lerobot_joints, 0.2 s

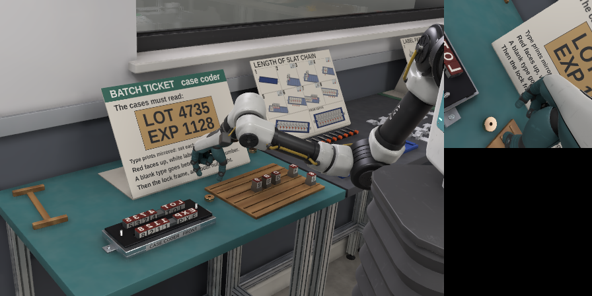R joints 7 24 105 0 -82 26, 456 -417 75, -6 -15 -99, 91 -42 1, 26, tips 15 18 124, 15 75 126, 6 44 74, -10 40 66, -22 39 60. Torso joints 447. Base. Camera 462 760 637, -3 -92 -38, -100 1 5
{"j1.pos": 7.1, "j2.pos": 24.3, "j3.pos": 105.0, "j4.pos": 0.2, "j5.pos": -81.7, "j6.pos": 25.5, "grip.pos": 27, "thumb_x.pos": 15.1, "thumb_y.pos": 18.3, "thumb_z.pos": 124.2, "index_x.pos": 15.1, "index_y.pos": 74.9, "index_z.pos": 125.9, "middle_x.pos": 6.1, "middle_y.pos": 43.8, "middle_z.pos": 74.2, "ring_x.pos": -10.1, "ring_y.pos": 40.4, "ring_z.pos": 65.9, "little_x.pos": -21.5, "little_y.pos": 39.1, "little_z.pos": 59.6, "t1.pos": 446.5, "forward.pos": 0.0, "left.pos": 0.0, "turn_left.pos": 0.0}

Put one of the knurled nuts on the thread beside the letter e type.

{"j1.pos": 3.4, "j2.pos": 28.5, "j3.pos": 106.2, "j4.pos": 6.6, "j5.pos": -78.5, "j6.pos": 35.0, "grip.pos": 27, "thumb_x.pos": 15.2, "thumb_y.pos": 18.4, "thumb_z.pos": 124.2, "index_x.pos": 14.9, "index_y.pos": 75.0, "index_z.pos": 125.8, "middle_x.pos": 5.7, "middle_y.pos": 43.6, "middle_z.pos": 74.1, "ring_x.pos": -10.2, "ring_y.pos": 40.4, "ring_z.pos": 66.0, "little_x.pos": -21.3, "little_y.pos": 39.1, "little_z.pos": 59.7, "t1.pos": 446.5, "forward.pos": 0.1, "left.pos": -0.1, "turn_left.pos": 0.0}
